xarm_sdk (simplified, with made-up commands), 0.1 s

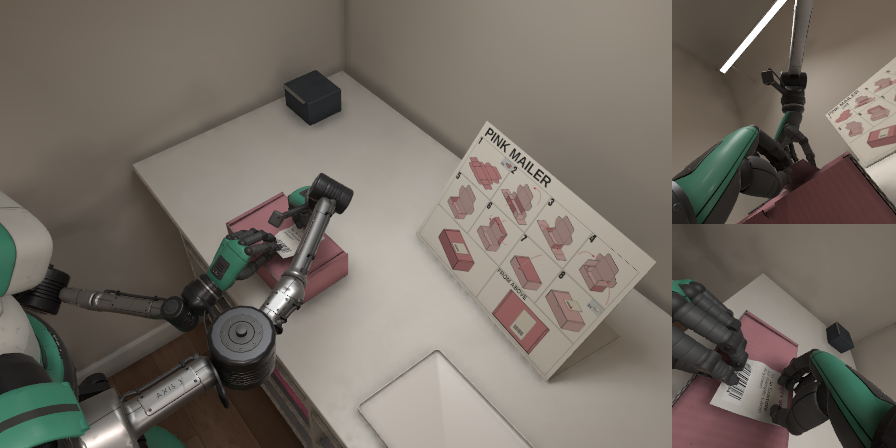R 642 61 888, 4 0 -100, 13 99 0, 29, tips 15 25 124, 21 68 125, 4 69 125, -13 69 121, -27 72 109. L 556 50 898, 94 9 -34, -34 -3 -94, 0, tips 15 -43 123, 22 -53 125, 5 -54 124, -12 -50 120, -27 -52 109. Base. Camera 226 -646 1820, 38 55 -75, 80 -59 -2
right.set_servo_cartesian([642.5, 60.6, 887.8, 179.8, 2.1, 172.6])
right.set_gripper_position(255)
right.move_thumb(14.9, 24.8, 124.1)
right.move_index(21.0, 68.4, 124.9)
right.move_middle(4.1, 68.8, 125.1)
right.move_ring(-12.8, 69.5, 121.5)
right.move_little(-27.1, 71.6, 109.0)
left.set_servo_cartesian([555.5, 49.6, 898.4, -110.1, 0.3, -84.9])
left.set_gripper_position(0)
left.move_thumb(15.5, -42.9, 123.0)
left.move_index(21.6, -53.0, 125.1)
left.move_middle(4.6, -53.8, 124.3)
left.move_ring(-12.4, -49.8, 120.4)
left.move_little(-27.2, -51.7, 109.2)
base.move(0.0, 0.0, 0.0)

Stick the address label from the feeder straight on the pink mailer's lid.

right.set_servo_cartesian([641.2, 60.4, 883.4, 179.8, 1.9, 172.7])
right.set_gripper_position(256)
right.move_thumb(14.9, 25.8, 124.1)
right.move_index(21.0, 68.7, 125.0)
right.move_middle(4.1, 68.9, 125.2)
right.move_little(-27.2, 71.9, 109.0)
left.set_servo_cartesian([555.8, 49.7, 898.1, -110.2, 0.2, -84.9])
left.move_thumb(15.6, -56.5, 117.5)
left.move_index(20.4, -42.6, 120.8)
left.move_middle(4.7, -49.2, 122.2)
left.move_ring(-12.3, -49.4, 120.2)
base.move(-0.1, 0.0, 0.0)
